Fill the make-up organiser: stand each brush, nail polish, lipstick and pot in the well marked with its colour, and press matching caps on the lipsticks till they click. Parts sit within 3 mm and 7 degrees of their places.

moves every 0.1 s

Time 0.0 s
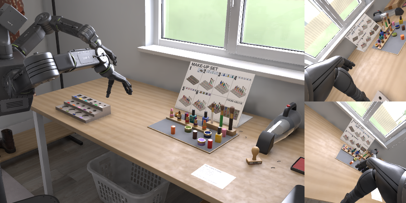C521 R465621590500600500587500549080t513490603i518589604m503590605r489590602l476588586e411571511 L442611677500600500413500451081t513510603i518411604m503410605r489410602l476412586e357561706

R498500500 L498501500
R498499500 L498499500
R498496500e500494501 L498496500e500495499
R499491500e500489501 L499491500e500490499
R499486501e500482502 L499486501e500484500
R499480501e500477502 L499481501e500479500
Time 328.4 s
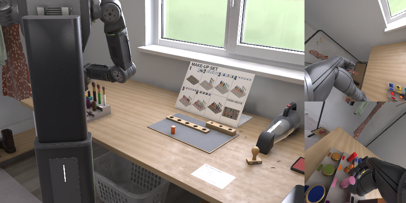C521 R402662695500600501451499587024t512520605i520557605m505558606r492535549l482535544e467605623 L382539710500600500512500401081t513510603i518411604m503410605r489410602l476412586e319488639

Rt501500500l500499503
Rr500500502l500500503
Rl500499502
Rl501499502
Rr500500502l500500501
Rt500504500i500497500m500496500r500499503l500501502
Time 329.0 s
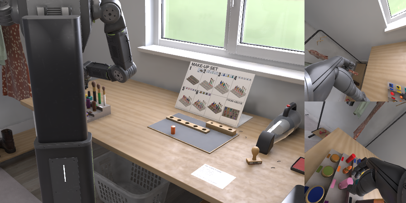C521 R401659695500600501451500587025t513520605i520557605m505558606r492535553l482532549e468605624 L382539710500600500512500401081t513510603i518411604m503410605r489410602l476412586e319488639

R499502499499499500500t500506500i500495500m500494500
Ri500495500m500494499
Rt500505500i500495500m500494499
Rt500505500i500495500m500494500
Rt500505500i500494500m500495500
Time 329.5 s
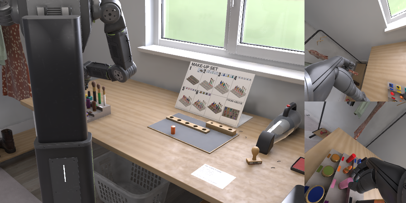C521 R401660695500600500451500587011t513527605i520551606m505551605r492534556l482533550e468605624 L382539710500600500512500401081t513510603i518411604m503410605r489410602l476412586e319488639

R500501498t500505500i500494500m500495500
R500503498t500505500i500494500m500494500
R499505498t500505500i500495500
R499507498t500502499i500498499m500499499
R499507498t500507497i499495498m500497498r500500499l500500499
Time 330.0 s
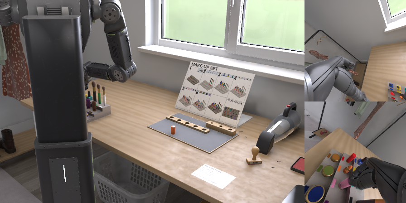C521 R402660695500600500451500587000t513534605i520543606m505543605r492534556l482533550e468605624 L382539710500600500512500401081t513510603i518411604m503410605r489410602l476412586e319488639

R499509498t501512496i498493497m499495497r500500497l500500498
R499510499m499494498l501500498
R500508499r500500497l501500498
R500505499r500500498l501501498
R500503499t502510496i499498499m500496498r500500498l500500498
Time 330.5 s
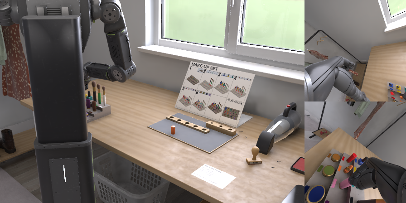C521 R401661695500600500451500587000t512535604i519539604m505541605r492534552l482533548e467604625 L382539709500600500512500401081t513510603i518411604m503410605r489410602l476412586e319488640

R499500499t502509497m500497498r500500498l500500498
R499498498r500500498l500500498
R499495498t502511496m500496498r499501498
R499493497t501507498i501500500m500498499l500501498
R499492497t501504499i501501500m500499500l500501499
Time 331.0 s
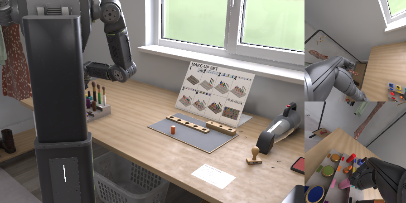C521 R401660696500600499451501587000t512535604i519539605m505541605r492534549l482534544e468605624 L382539710500600500512500401081t513510603i518411604m503410605r489410602l476412586e319488639

R499492497r500501501l500500501
R499493498t500504499m500499500r500500502l500499502
R499493499501500499500i500501500r500500503l500499503e505496510
R499494499i500502500
Rt500504498r500500502
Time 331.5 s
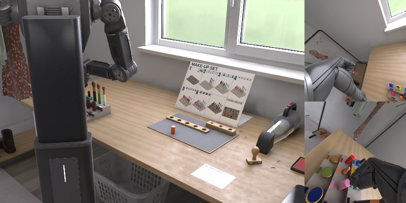C521 R401656695501600500451500587000t512534605i520540605m505542606r491534552l482533547e469604625 L382539710500600500512500401081t513510603i518411604m503410605r489410602l476412586e319488639

R499498498500500500500l501500501
hold
Rt501505499i501500500m500498499
Rt501506499r500500499l500500499
hold
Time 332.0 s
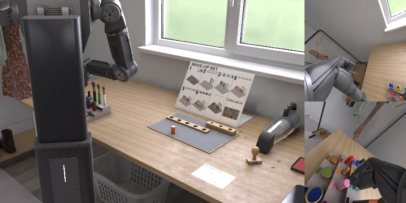C521 R402656695501600500451500587000t512535605i520540605m505542605r492534552l482533547e469604625 L382539710500600500512500401081t513510603i518411604m503410605r489410602l476412586e319488639

Rt500504499i500501500m500499499
Rt500503499i500502500r500500501l500500501
hold
Ri500501500r500500502
Rt500504498r500500501
hold
Rt500505498i500501500m499498499
Rt501506499i500500499r500500499l500500499
R499497498t501505499i500501500m500499499
R500486498t500497500i502508501m501506500r500499500l501500500
R504474496t500486500i501517502m501515501r500500502l500500501
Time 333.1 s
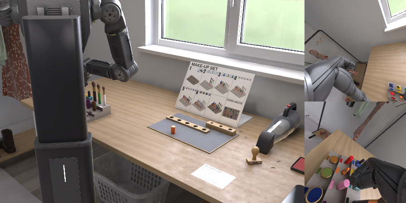C521 R401655695500600500451500587000t512535605i520540605m505542605r492534553l482533547e470604625 L382539710500600500512500401081t513510603i518411604m503410605r489410602l476412586e319488639

R511461492500501500500t500481500i502521501m500515500
R522455485500503500500t501485500i499516499m500514500r500500502l500500501
R534455477500504500500l500500501
R546460471500504500500
R554468466499505499500l500500501
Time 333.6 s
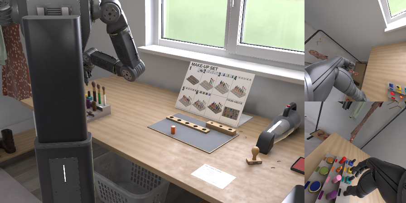C521 R411639690500600501454499589032t513517604i520562606m506562605r492534555l482533549e480603622 L382539710500600500512500401081t513510603i518411604m503410605r489410602l476412586e319488639

R559476463499505499500
R562485461499506499500
R563491460500506499500
R564496460500506499500e564458464
R564500460500506499500
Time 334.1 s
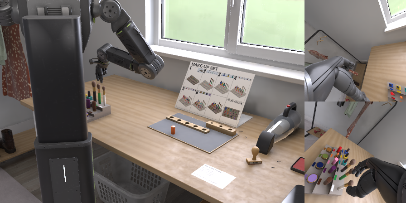C521 R432632678500600500460499592033t513516604i520562606m506562605r492534555l482533550e503594607 L382539710500600500512500401081t513510603i518411604m503410605r489410602l476412586e319488639

R564504460499507499500
R564507460499507499500
R564509460500507499500
R563511459500507499500
R562513459500507499500
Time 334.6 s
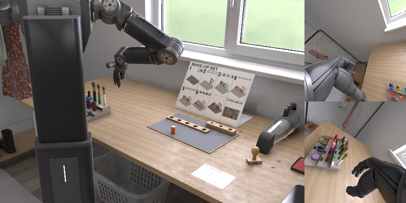C521 R460634662500600500470500595033t513516604i520562606m506562605r492534555l482533550e522571591 L382539710500600500512500401081t513510603i518411604m503410605r489410602l476412586e319488639

R561515460500506500500
R559517461500506500500
R558518462499506499500e491479444
R559519461499507499500e466505422
R562521460500507499500e449520417
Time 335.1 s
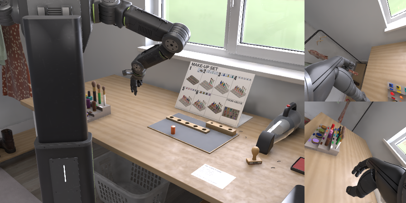C521 R483640648499600499478501598033t513516604i520562606m506562605r492534555l482533550e523558569 L382539710500600500512500401081t513510603i518411604m503410605r489410602l476412586e319488639

R563522459501507499500e447522433
R562524459501507499500e456518455
R560526461501507499500e470514475
R559529462501506499500e484510489
R559531462500506499500e491512499
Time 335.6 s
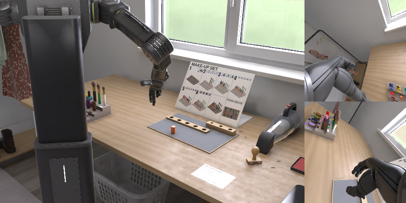C521 R507649633499600500487500599033t513516604i520562606m506562605r492534555l482533550e505563547 L382539710500600500512500401081t513510603i518411604m503410605r489410602l476412586e319488640

R557533463500505499500e486523502
R553536465500504499500e476540506
R544538469501503500500e474548513
R531539476501502500500e481545520
R519535484
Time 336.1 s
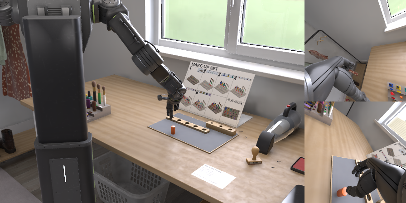C521 R526661622500600500492500600033t513516604i520562606m506562605r492534555l482533550e495574547 L382539710500600500512500401081t513510603i518411604m503410605r489410602l476412586e319488639

R509525491
hold
R500506498
hold
hold
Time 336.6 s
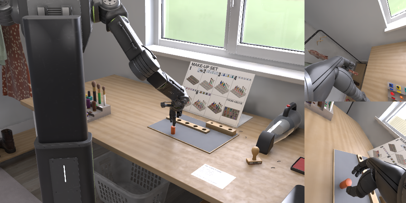C521 R530669619500600500493500600033t513516604i520562606m506562605r492534555l482533550e493579550 L382539710500600500512500401081t513510603i518411604m503410605r489410602l476412586e319488639

hold
R499508499
R499515499
R499520498
R499519498
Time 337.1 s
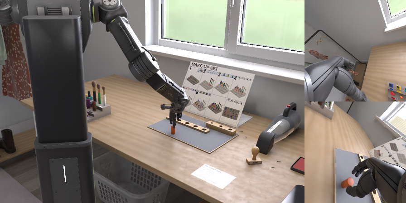C521 R530672619500600500493500600033t513516604i520562606m506562605r492534555l482533550e492582552 L382539710500600500512500401081t513510603i518411604m503410605r489410602l476412586e319488639

R499514498
hold
hold
hold
hold
R498501499t500503500i500496500m499497500
